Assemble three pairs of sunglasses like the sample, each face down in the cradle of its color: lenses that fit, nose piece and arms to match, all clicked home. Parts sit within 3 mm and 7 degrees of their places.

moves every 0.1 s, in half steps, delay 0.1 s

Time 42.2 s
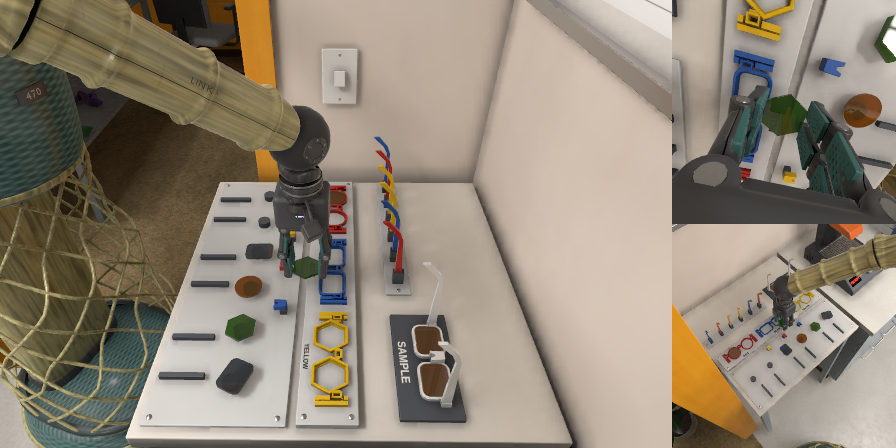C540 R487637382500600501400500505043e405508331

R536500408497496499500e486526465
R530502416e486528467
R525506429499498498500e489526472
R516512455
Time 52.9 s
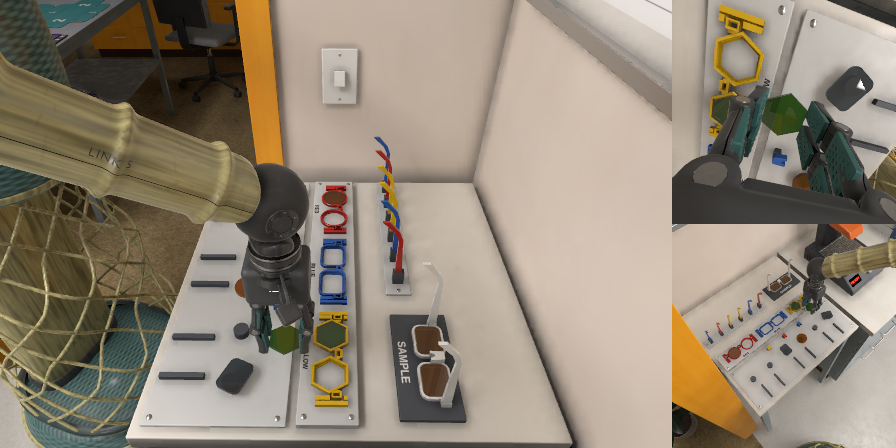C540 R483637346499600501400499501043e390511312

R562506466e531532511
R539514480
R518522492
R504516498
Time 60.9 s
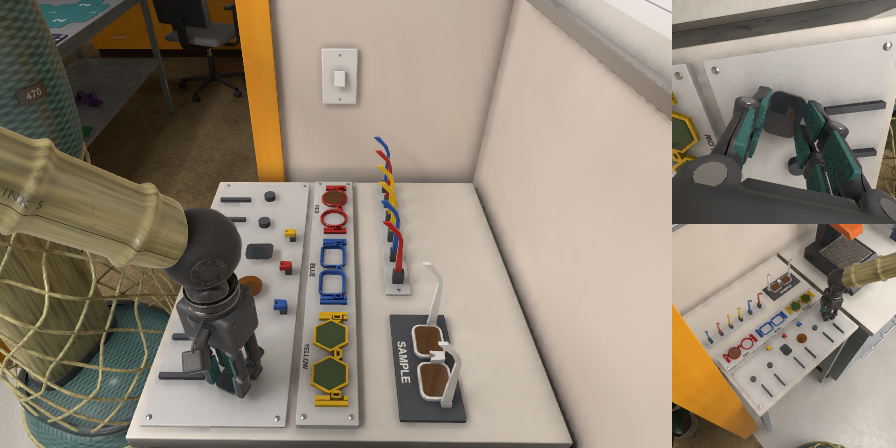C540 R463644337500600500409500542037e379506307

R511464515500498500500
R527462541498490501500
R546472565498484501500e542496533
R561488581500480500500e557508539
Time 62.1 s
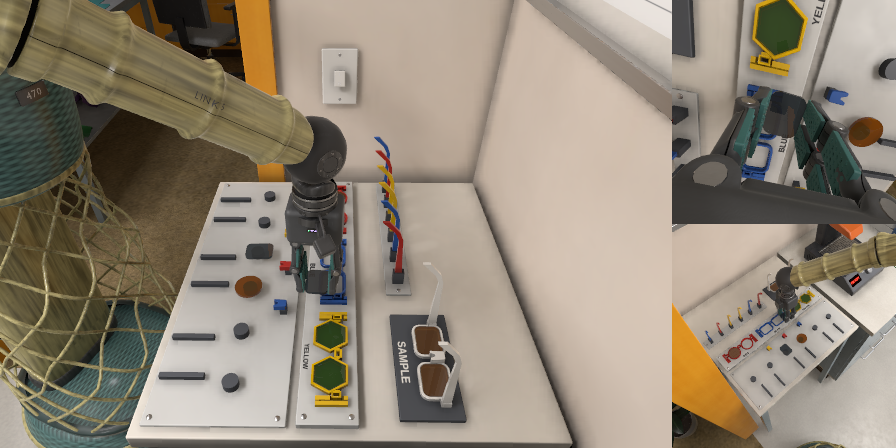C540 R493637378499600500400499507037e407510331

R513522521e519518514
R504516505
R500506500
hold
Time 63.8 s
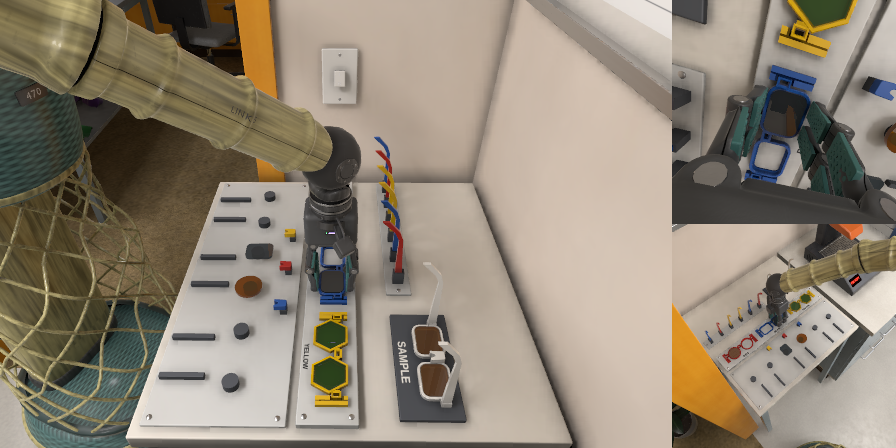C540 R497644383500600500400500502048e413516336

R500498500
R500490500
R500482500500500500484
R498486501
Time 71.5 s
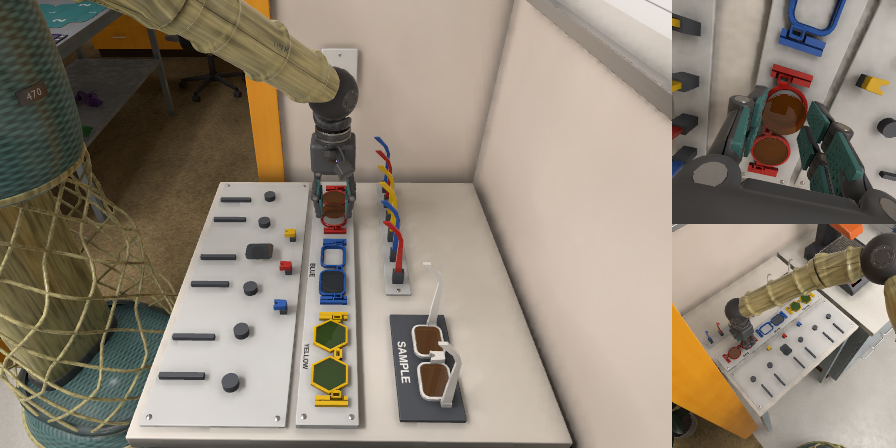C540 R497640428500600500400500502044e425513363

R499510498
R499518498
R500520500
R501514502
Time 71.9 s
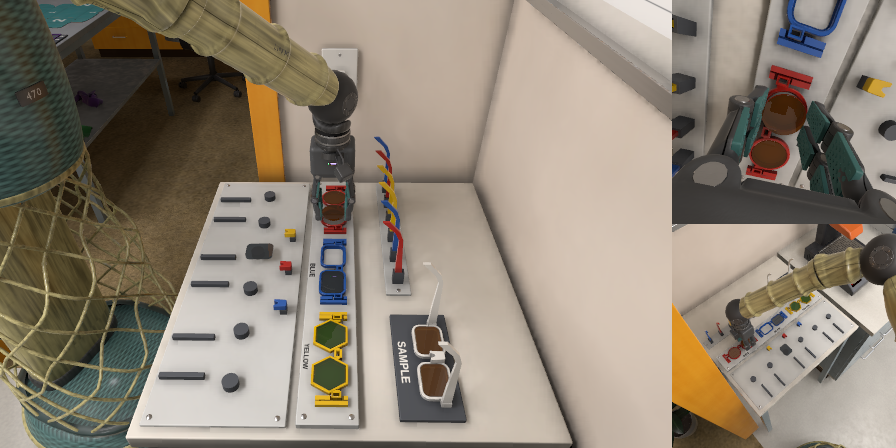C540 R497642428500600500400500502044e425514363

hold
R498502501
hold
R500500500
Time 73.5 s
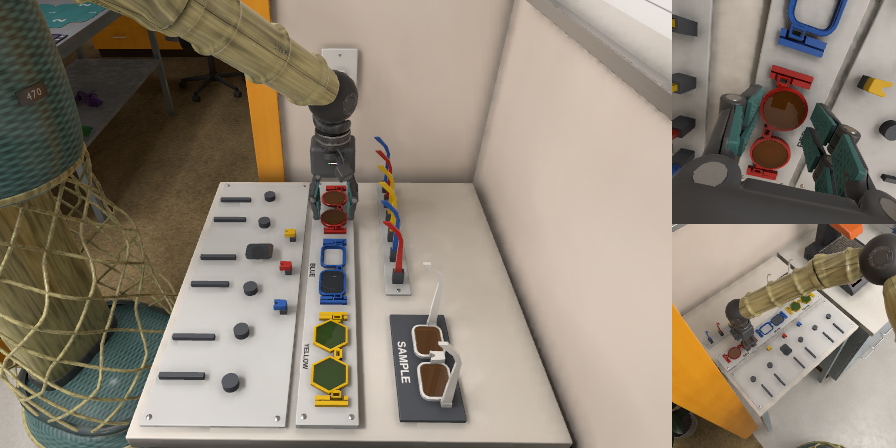C540 R497642428500600500400500502055e425513364

hold
hold
R500500500500500500480
hold
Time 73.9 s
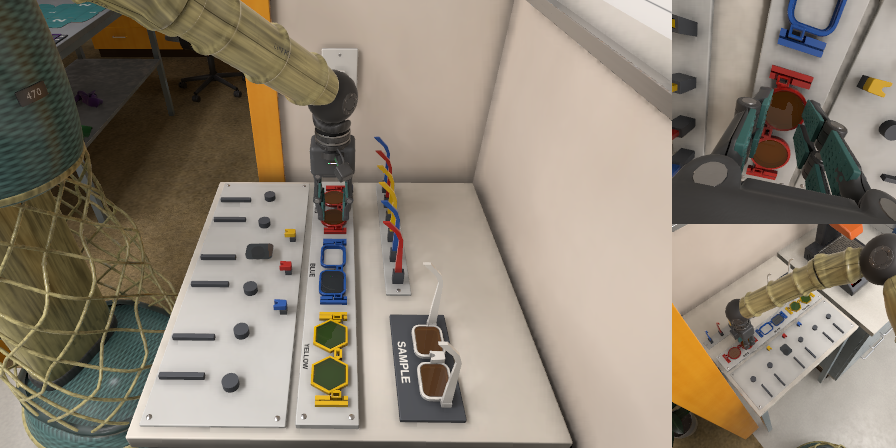C540 R497642428500600500400500502032e425513364

R500498500
hold
R500500500
R500510500
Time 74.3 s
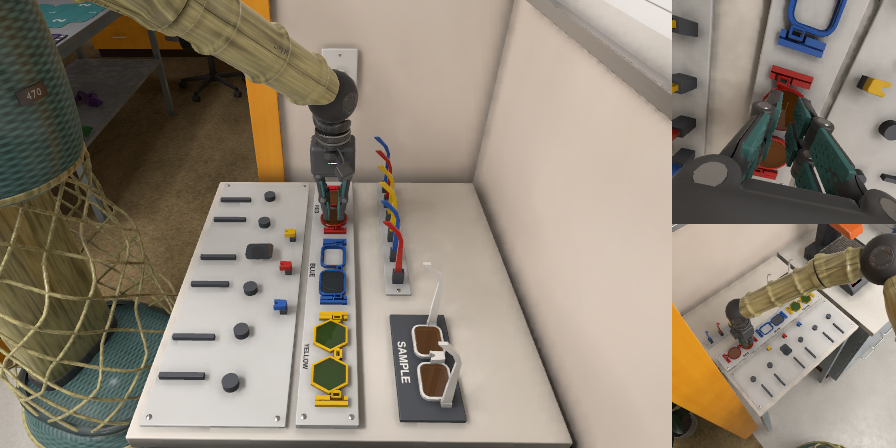C540 R497642428500600500400500502016e425513363

R500522500e508518499
R498536501e511526500
R498544501
R498544501
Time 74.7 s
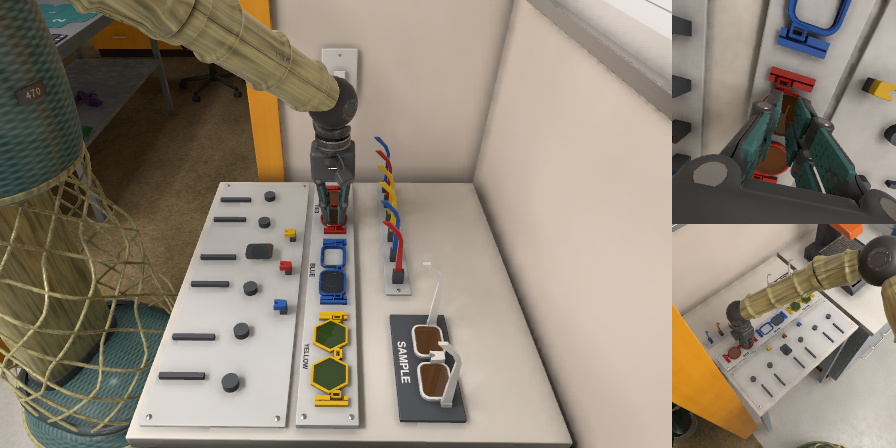C540 R497644428501600500400501502016e426515363

R498542501
R508506499
hold
R504506500
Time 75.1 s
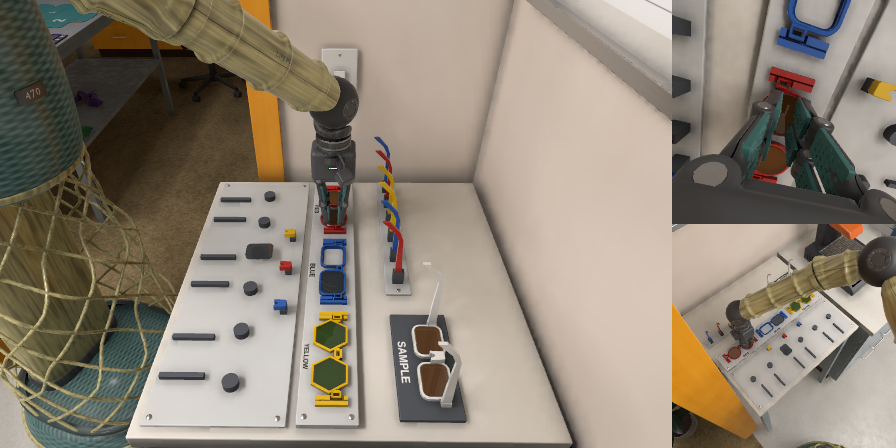C540 R498644428500600500400500502016e426516364

hold
hold
R501504502
R500502500
R500500500
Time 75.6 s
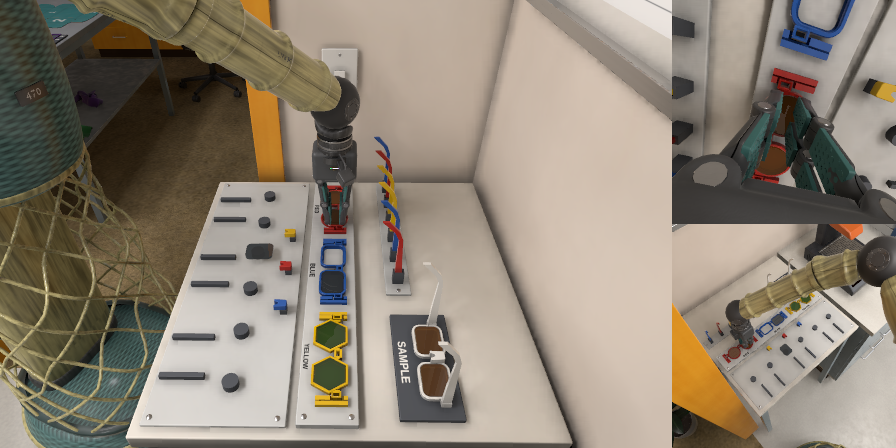C540 R498644428500600500400500502016e426515364

R497494499
R494478496
R488464492500504500503
R482466488500516500500
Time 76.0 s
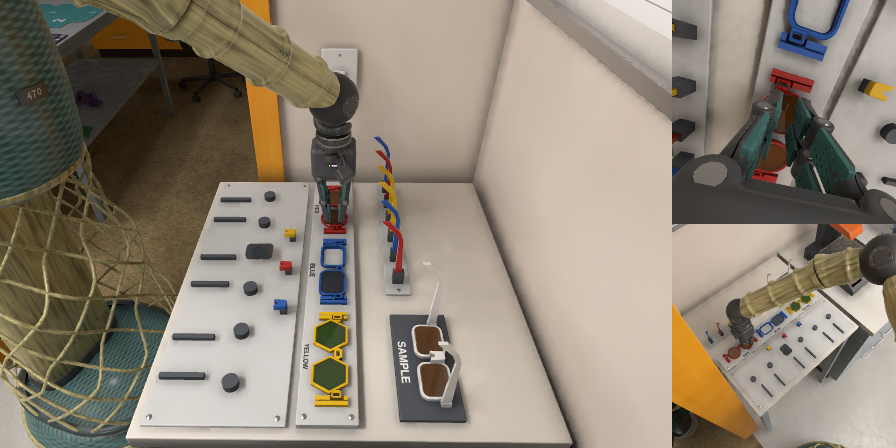C540 R497641427500600500400500503016e425514363

R476478484500528500504e483468490
R473490483500534500500e484472492
R475496480500536500503
R472498479501538502500
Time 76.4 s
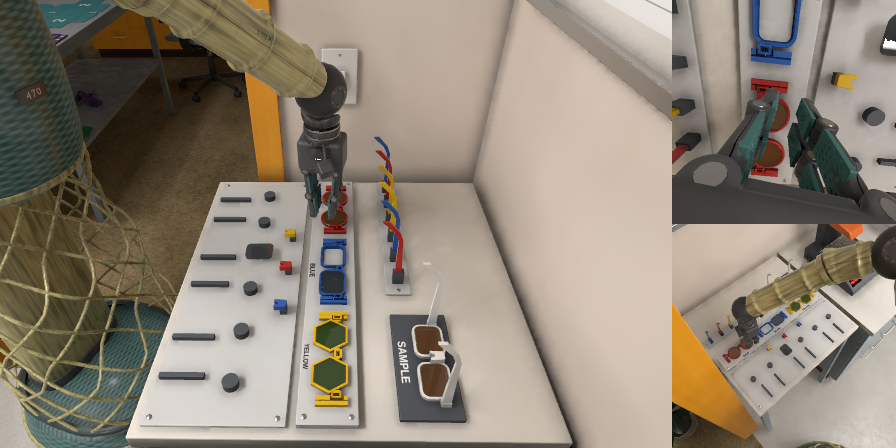C540 R492637424501600500403501524025e421506361

R472496479500538500504
R469498478500536500500
R472498479501536502503
R472498479501536502500e487478499
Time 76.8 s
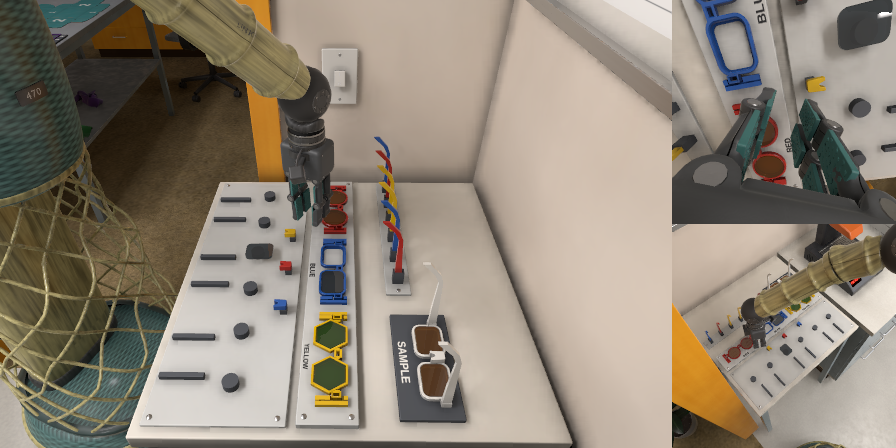C540 R486637419501600500413501550032e418499361

R472498479498536501503e486474502
R472498479500536500500
R471498482500536500504
R472498479500536500500
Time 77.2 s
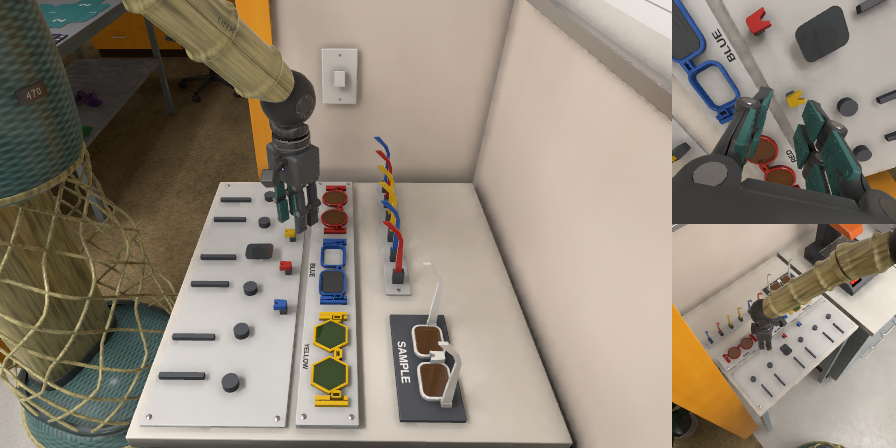C540 R480636414501600500430500572039e415494361

R470498480501536502503
R472498479501536502500
R472498479498536501503
R473496481498536501500
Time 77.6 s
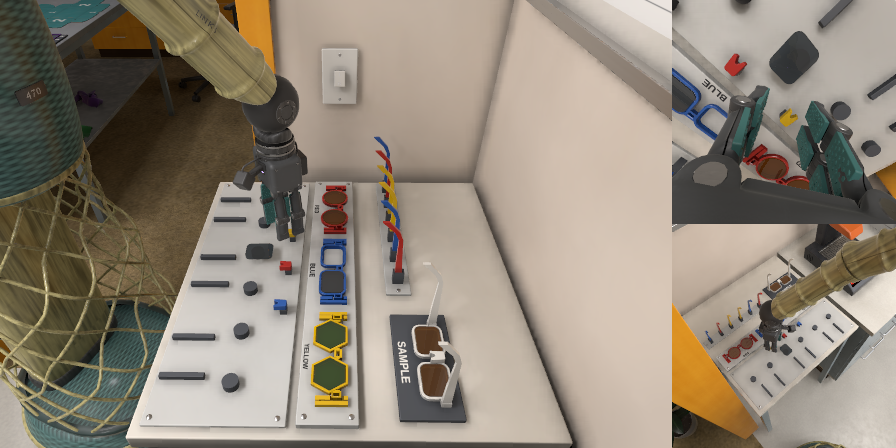C540 R473636410500600500453500588046e411488364

R471498482500536500504e485478506
R470498480500536500500e484478504
R471500477501536502503e487478512
R475500480501536502500e490478517
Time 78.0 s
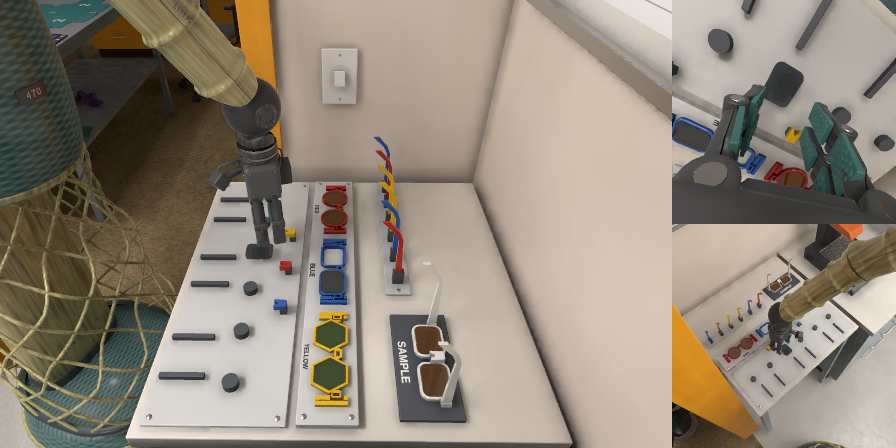C540 R467636405501600500479500598053e408482366

R479506485500532500500e493486516
R485516491500518500500
R493520494500508500500
hold
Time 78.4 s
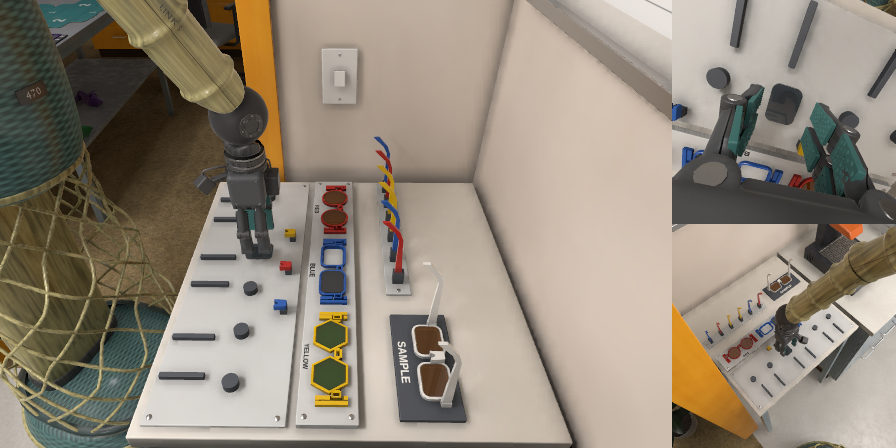C540 R463638402500600501498499600054e407479369

R498502501
hold
hold
R500512500498498501496
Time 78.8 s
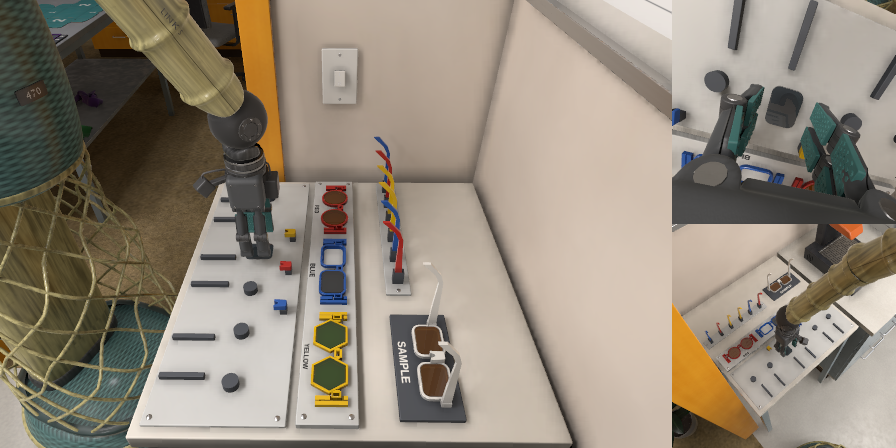C540 R463639402501600500499500600054e407480370

R500524500
R501526502
R501520502
R500512500
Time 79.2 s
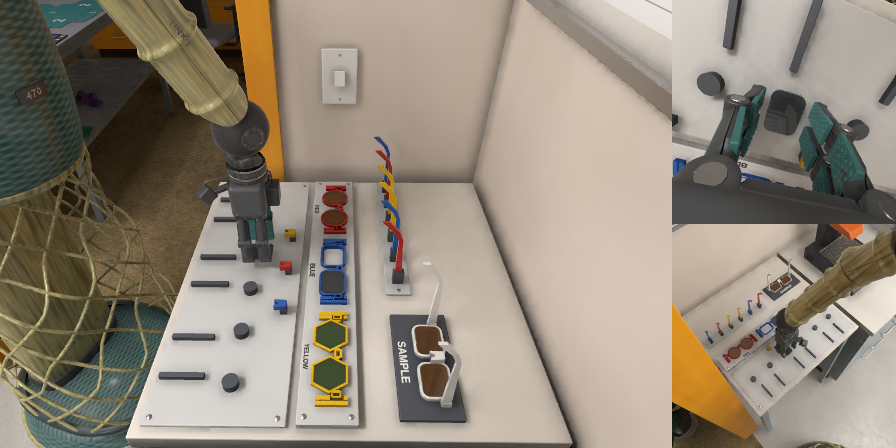C540 R463643402500600500498500600050e410482372

hold
hold
hold
R500498500500500500484
hold
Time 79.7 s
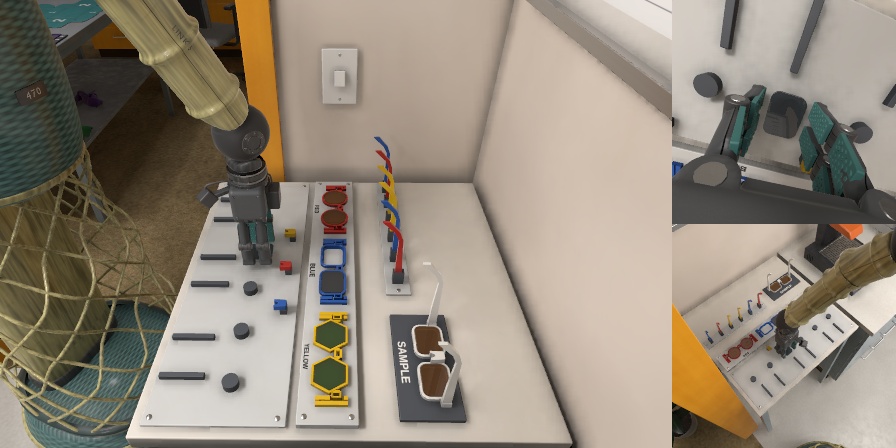C540 R463644402500600500498500600050e411483372

hold
hold
hold
R498500501500500500495
hold
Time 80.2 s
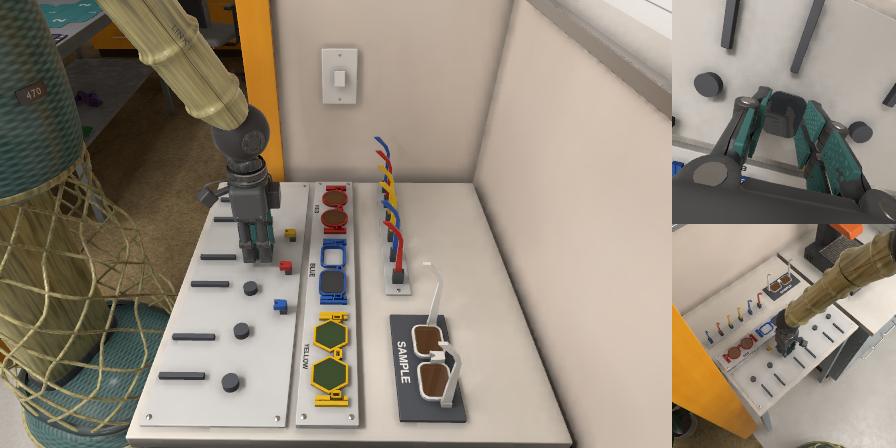C540 R463644402500600500498500600037e411483372

hold
R501500502
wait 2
R504482500
R511466500500498500500
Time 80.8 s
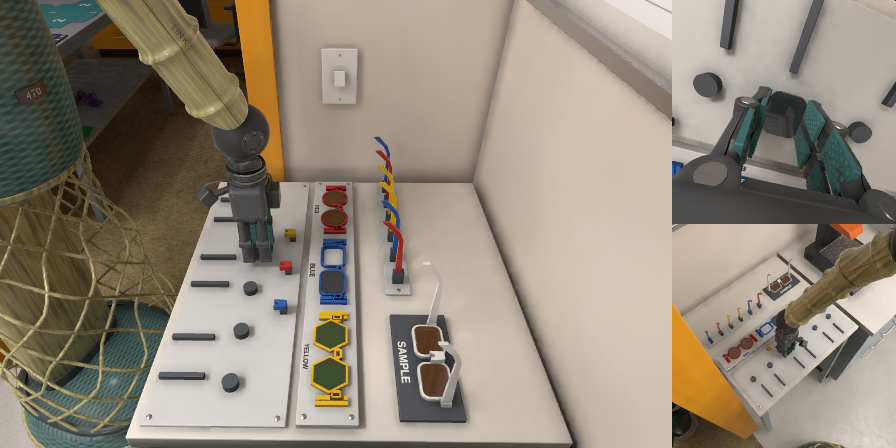C540 R463644402500600500498500600037e411483373

R519464499500488500500
R523476497500476500500
R525488498500468500500e498516458
R526494500500464500500e502522458
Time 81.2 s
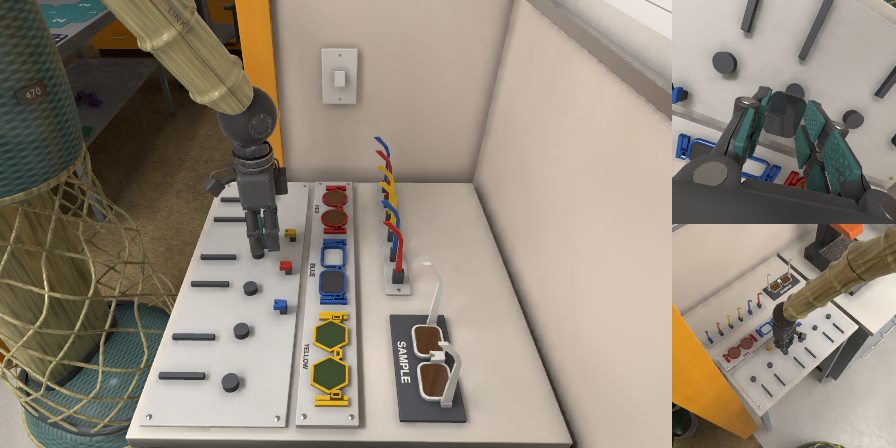C540 R467637402500600500485500599037e408481368

R525498498500464500500e505524465
R525500498500464500500
R528500499500464500500
R528500499500464500500
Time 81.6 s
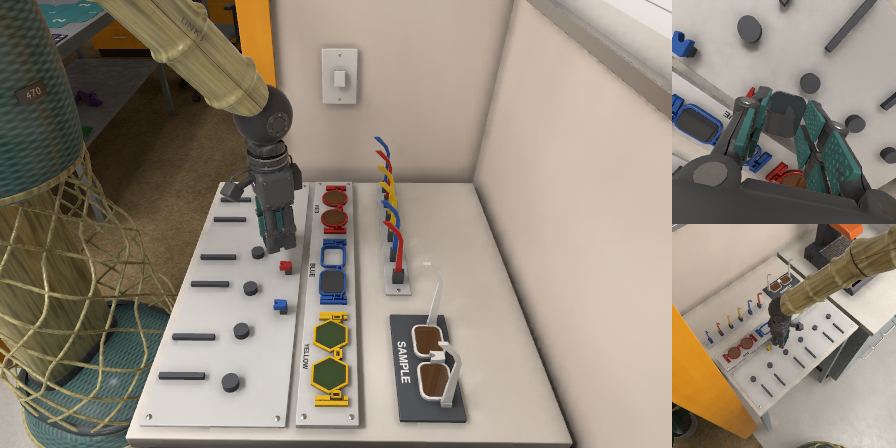C540 R473637401500600500459500591037e409486360

R526500500500464500500
R526500500501464497500
R528500499501462497500
R528500499500462500500
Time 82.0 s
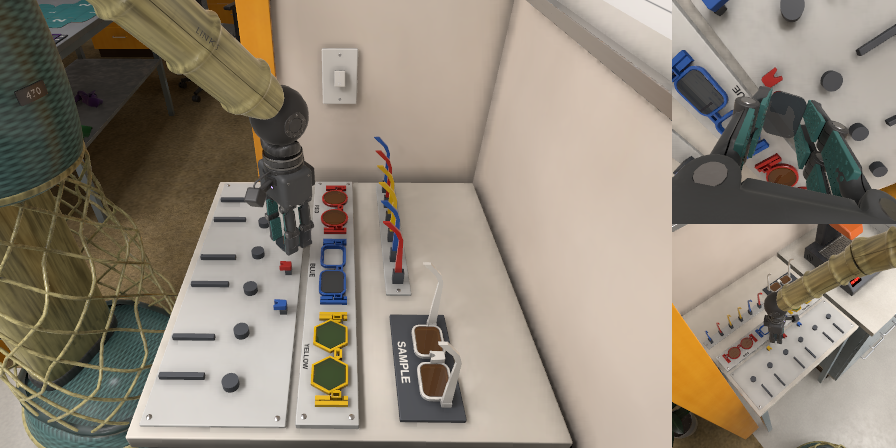C540 R479637401500600500435500576037e410492355

R528500499500464500500e508532477
R528500499500464500500e508532477
R528500499499464498500e508528482
R526500500499464498500
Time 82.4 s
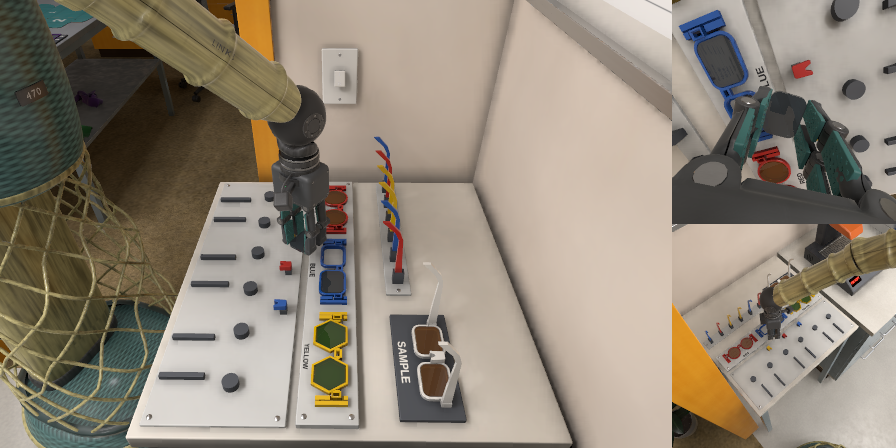C540 R485637401500600500416500555037e412499350

R526500500500464500500
R528500499500464500500
R528500499500464500500
R528500499500462500500
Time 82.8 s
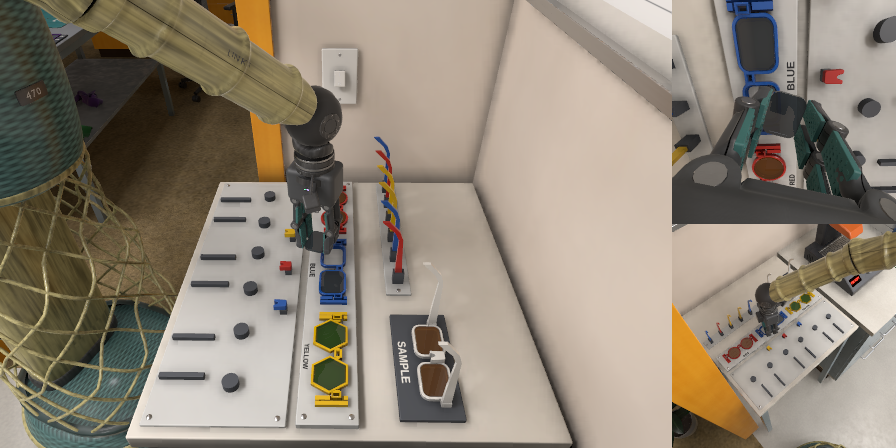C540 R491637401500600500405500530037e414504347

R523502499499462498500
R522506500499466498500e508528488
R515516500500478500500
R510522498500490500500
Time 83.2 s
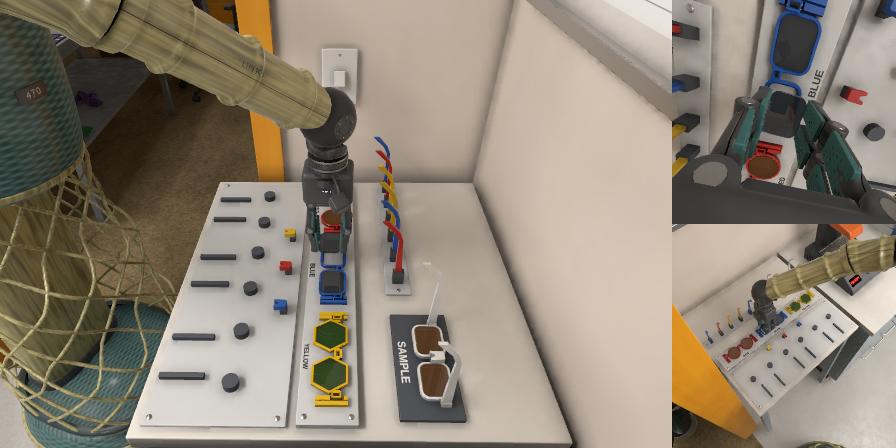C540 R496638401500600500400500504037e416510345

R504516500
hold
hold
hold
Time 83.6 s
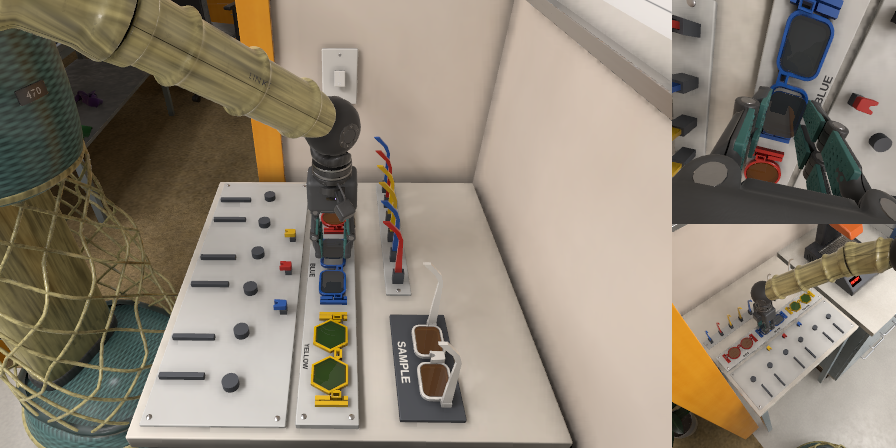C540 R497641400500600500400500501037e417513345

R500508500
R500516500
R500516500
R500512500
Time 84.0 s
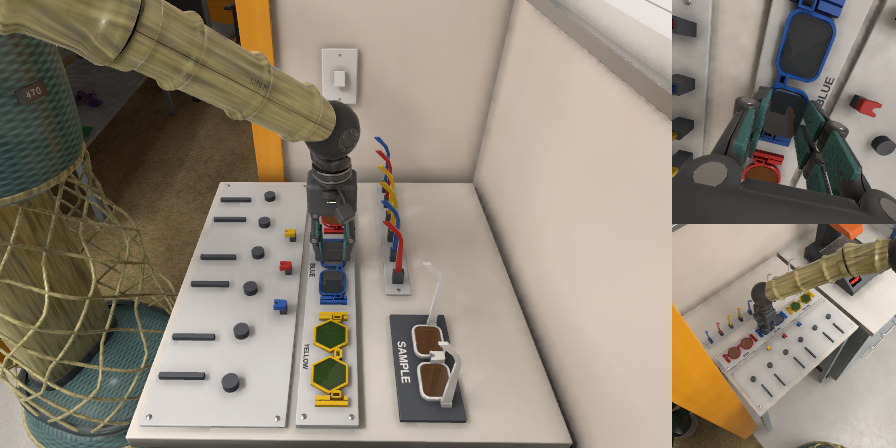C540 R497643400500600500400500501037e418514345

hold
hold
hold
R501500502500500500510
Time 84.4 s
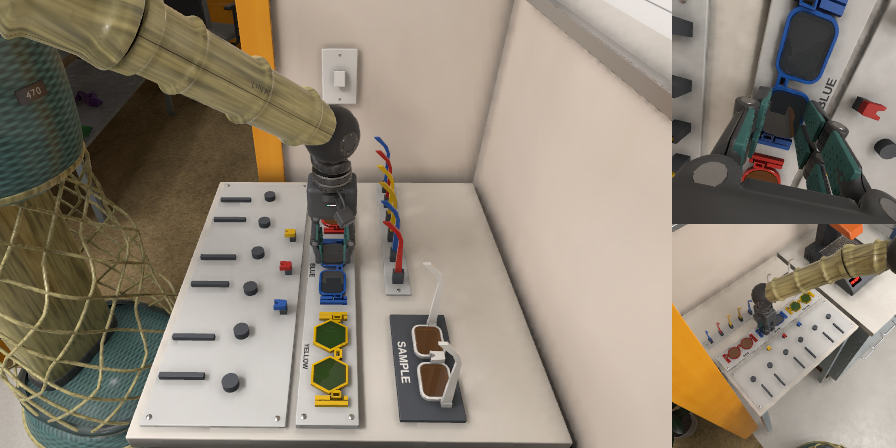C540 R497644400500600500400500501037e418515345

hold
hold
R498500501
R498494501
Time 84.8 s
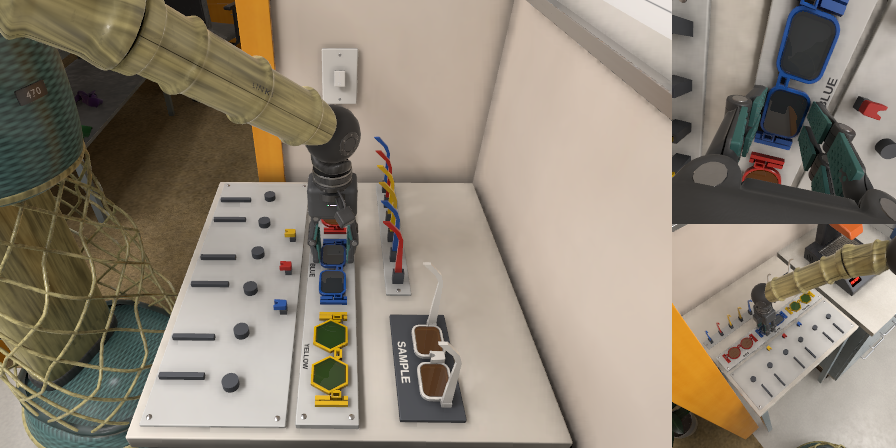C540 R497644400500600500400500501047e418515345

R500486500
R500484500
hold
hold
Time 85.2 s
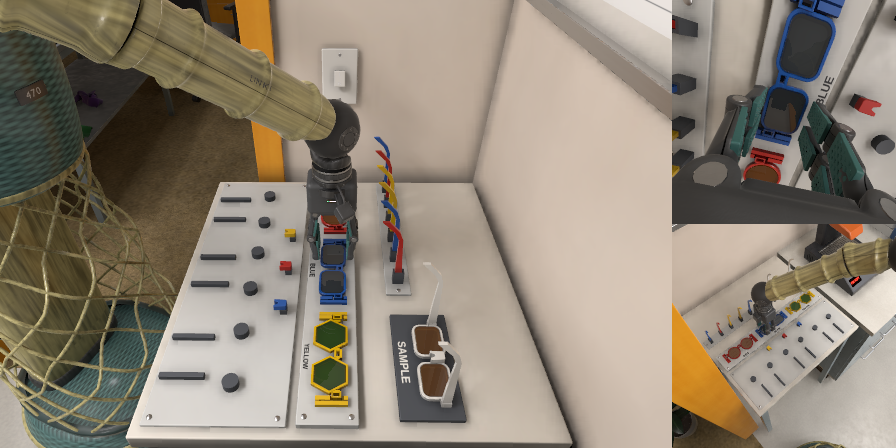C540 R497642400500600500400500501047e418514345

R500498500500500500484
hold
hold
hold
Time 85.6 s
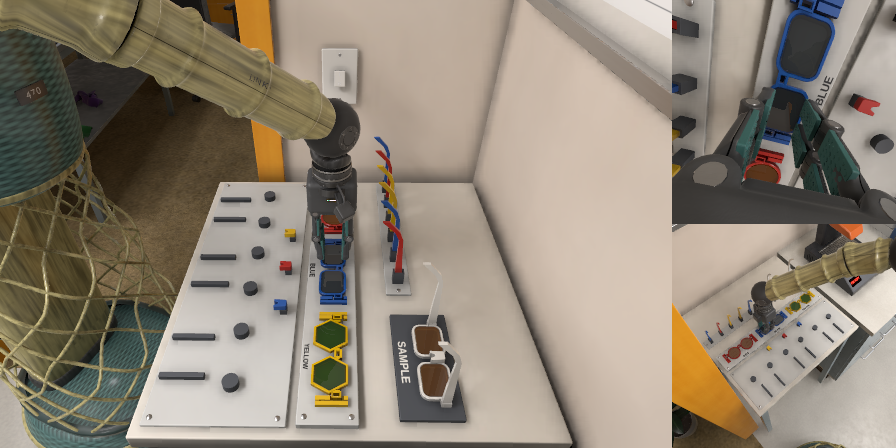C540 R497642400500600500400500501031e417513345

R500500500500500500484
hold
R501498502
hold
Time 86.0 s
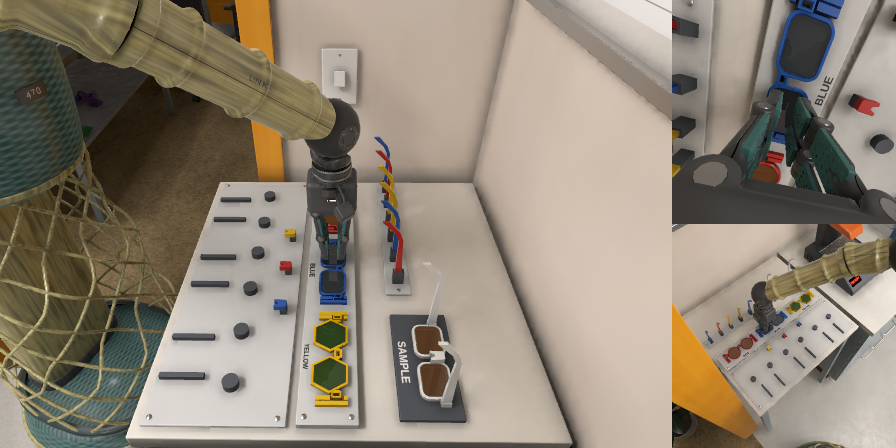C540 R497642400500600500400500501015e417514345

R500500500
R500510500
R500524500
R500538500
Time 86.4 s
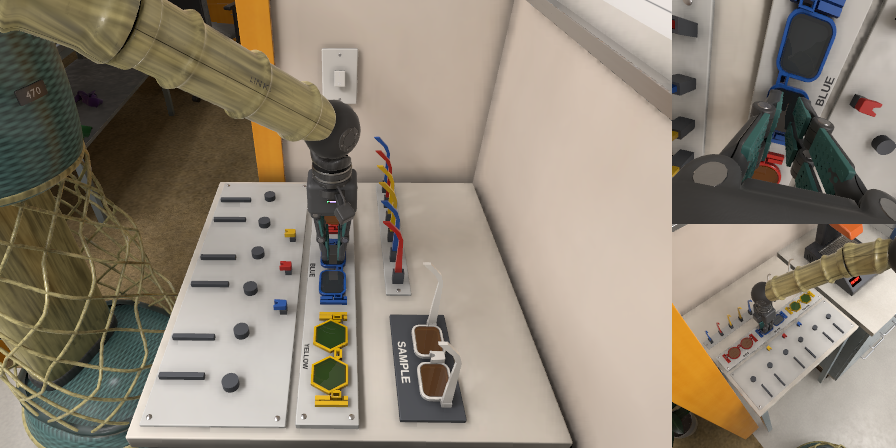C540 R497643400500600500400500501015e418514345

R500544500e513532501
R498544501
R498542501
R498524501
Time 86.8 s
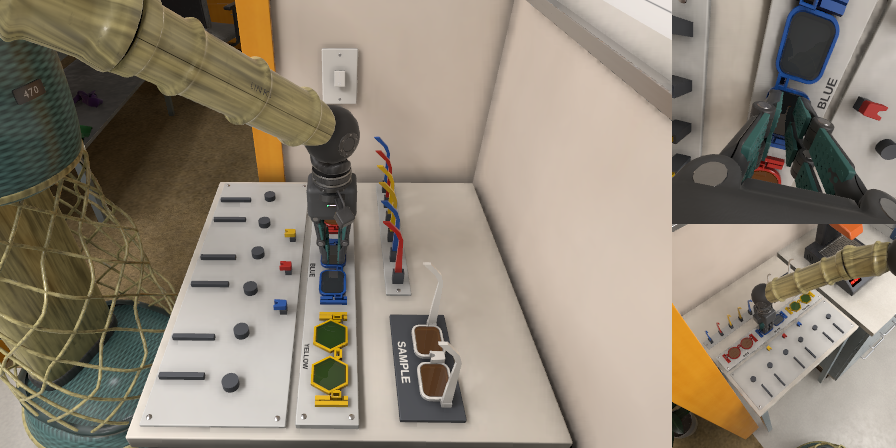C540 R497644400501600500400501501016e419516345

R498508501
R498504501
hold
hold
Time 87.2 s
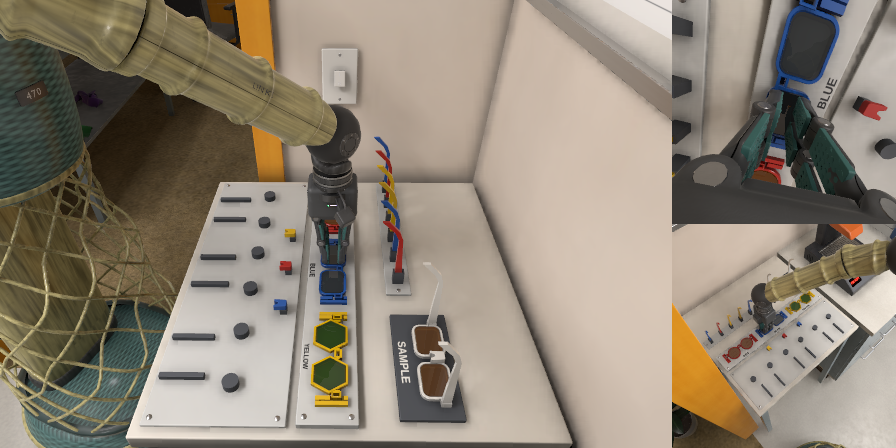C540 R497644400500600500400500501015e418515345

hold
R497488503
R490470508500500500507
R471460525
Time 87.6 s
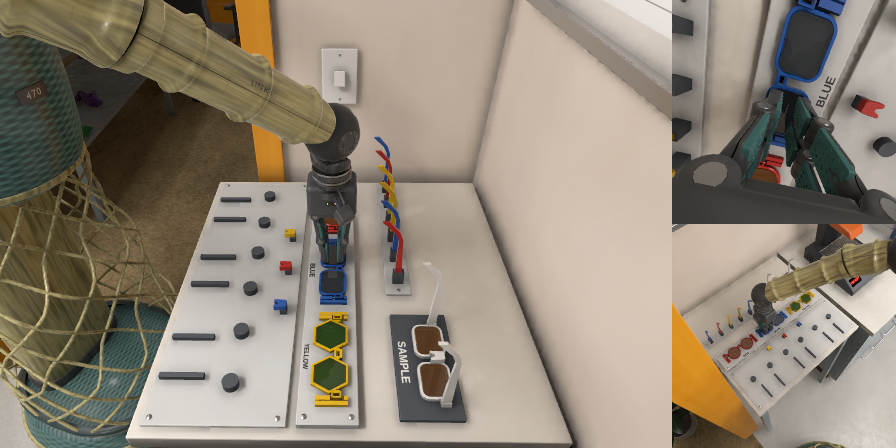C540 R497643401500600500400500501016e418515345

R450462542500502500512e483458507
R437474556e487462512
R434486560500500500506e491462521
R438494554501500502500
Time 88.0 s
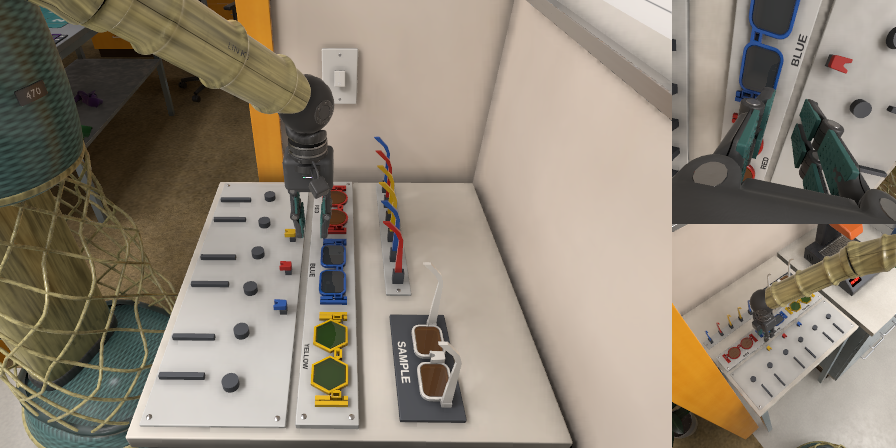C540 R486636410501600500400501502034e415506347

R449500545
R468510528
R486520512
R495516504
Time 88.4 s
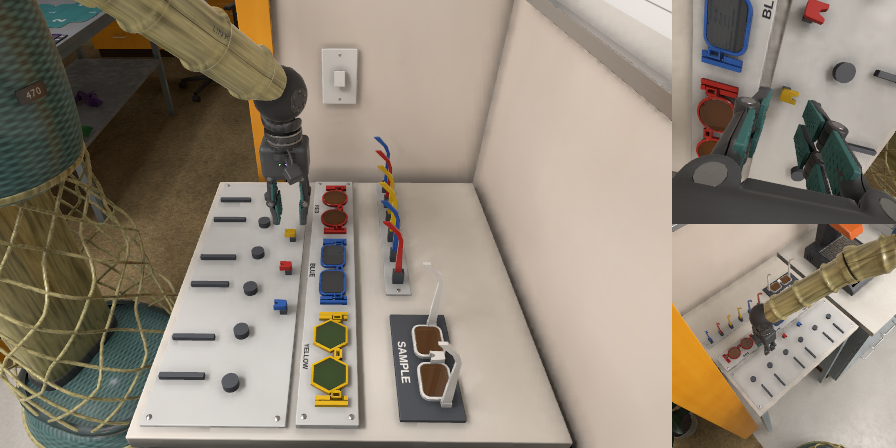C540 R476637418500600500400500502037e414500352

hold
hold
hold
hold
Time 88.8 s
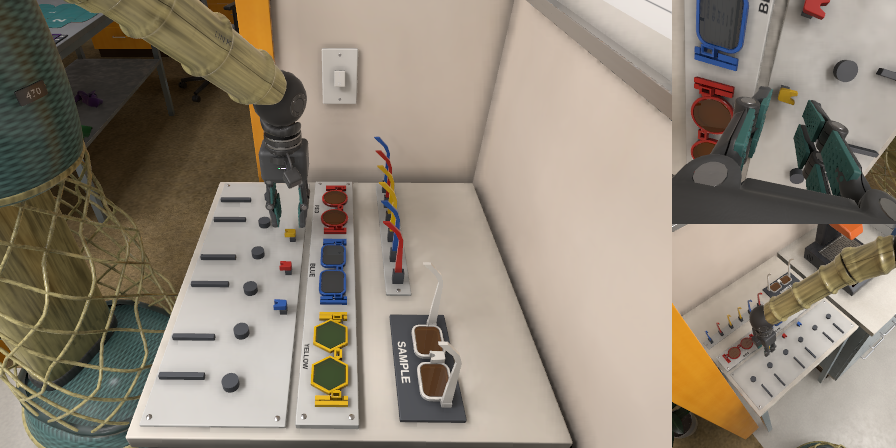C540 R476638418500600500400500502037e415501353

R502514499500498500495
R500524500
R500526500
R500522500
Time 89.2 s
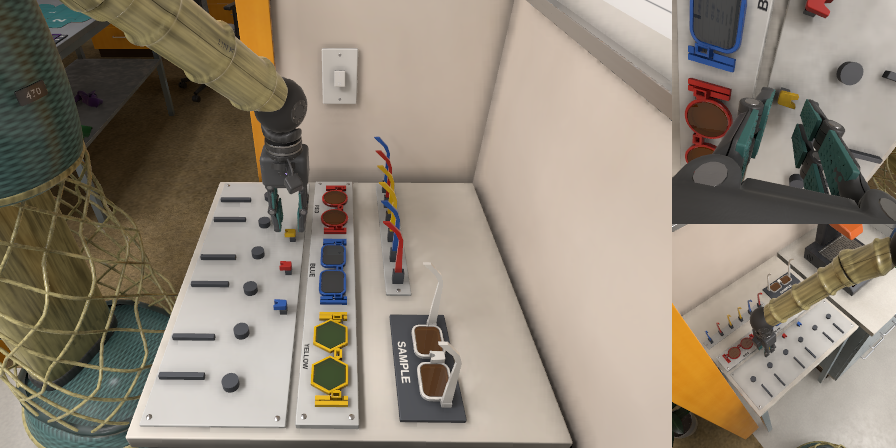C540 R476642418500600500400500501032e416503353

hold
hold
R500500500
hold
hold
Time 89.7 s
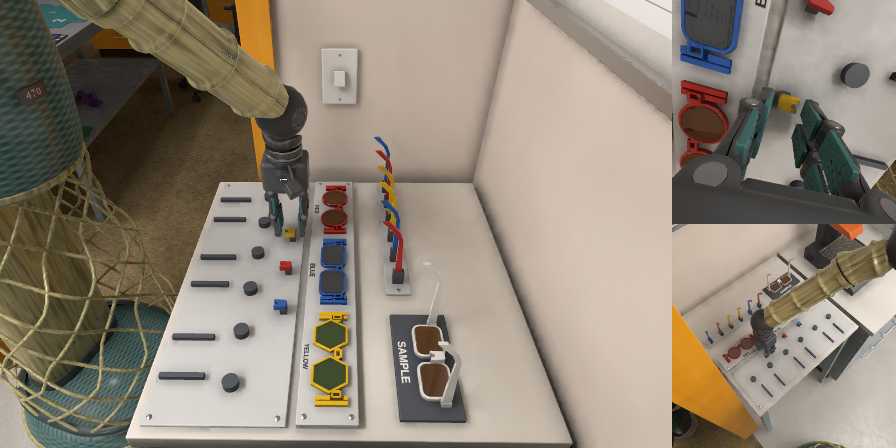C540 R476644418500600500400500501032e417504354

hold
R499500503500500500468
hold
R500500500
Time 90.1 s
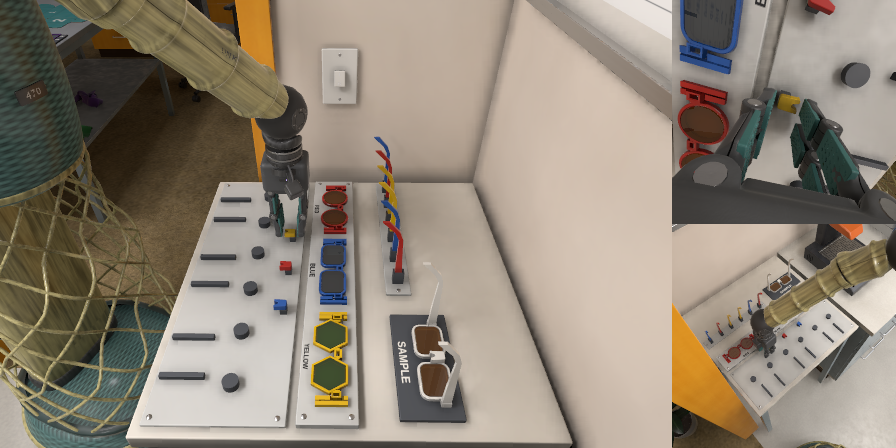C540 R476644418500600500400500501021e417504354

hold
hold
hold
R500480496e490494487
R505460485e480484478
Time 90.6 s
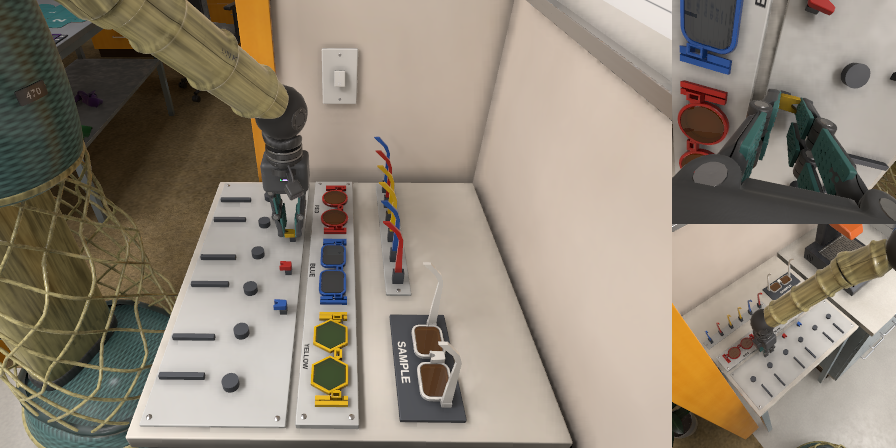C540 R476644418500600500400500501020e417504354

R516456455e473486461
R523468426e469496446
R532484405e470510437
R535496397e473520440
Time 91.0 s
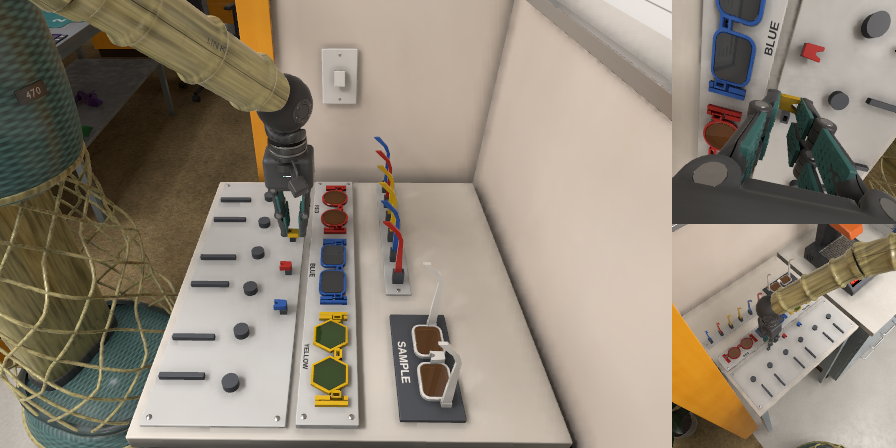C540 R480636406500600500400500501020e412502346

R535500397e475522443
R535498397e476522447
R535498397e478522451
R535502395e477524453
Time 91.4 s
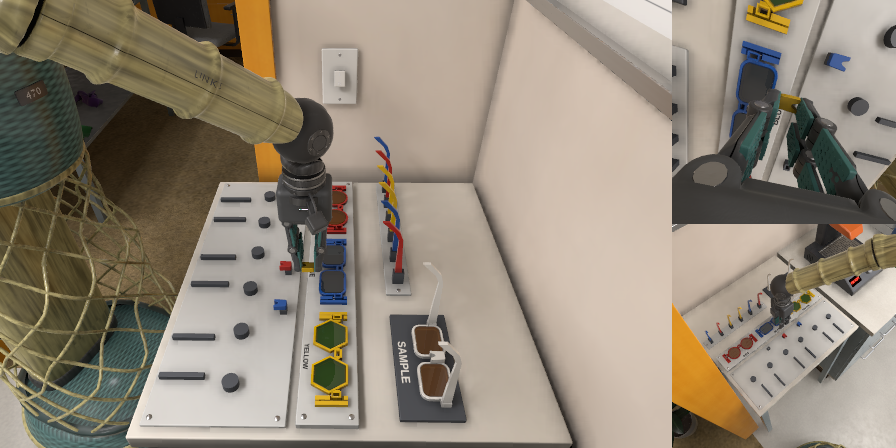C540 R488635384500600501400500501020e406507333

R535502395e479526459
R534500398e483526464
R533500406e485524469
R527504420e490524476
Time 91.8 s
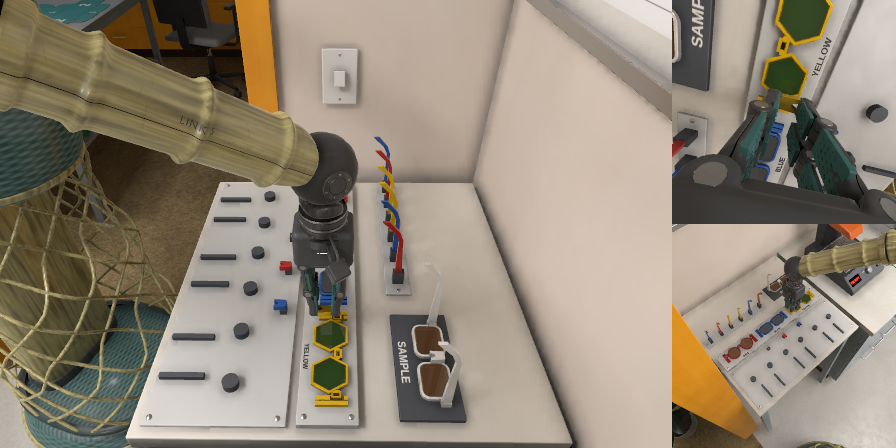C540 R495635361499600501400499501020e402513323

R518514449e499522487
R510522477e502516495
R502516495e504508500
Re500502500
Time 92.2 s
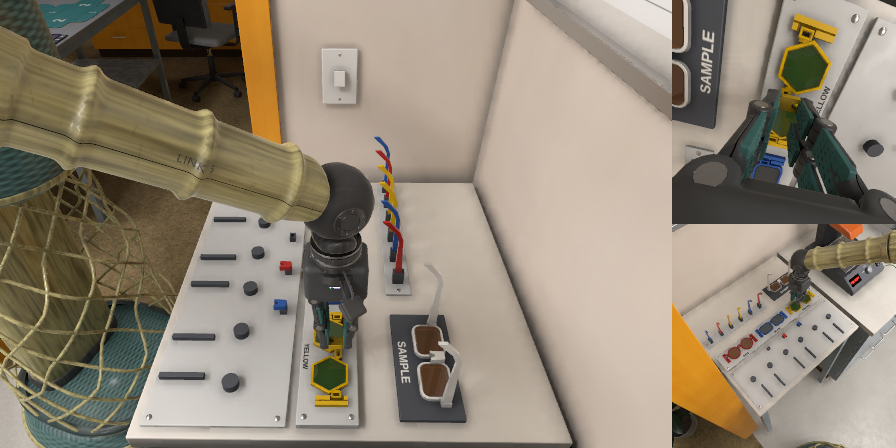C540 R499639351500600501400499501020e401518320

hold
hold
R500510500
R499522503
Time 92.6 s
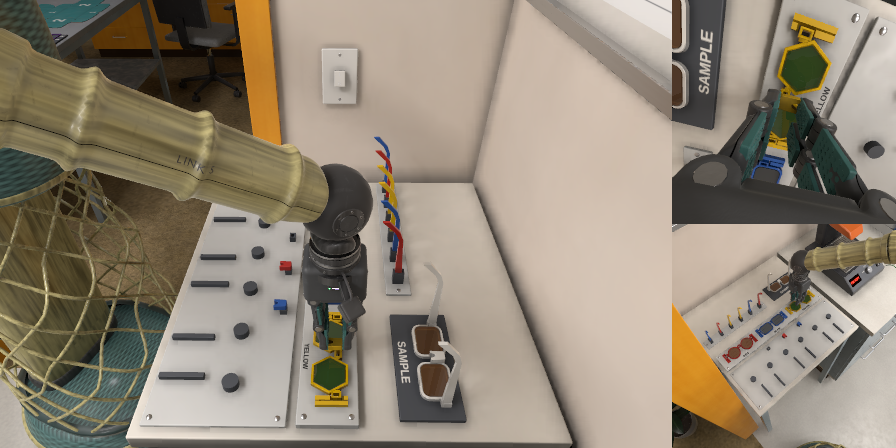C540 R498639351500600500400500501020e401519320

R499522503
R501516502
R500508500
hold
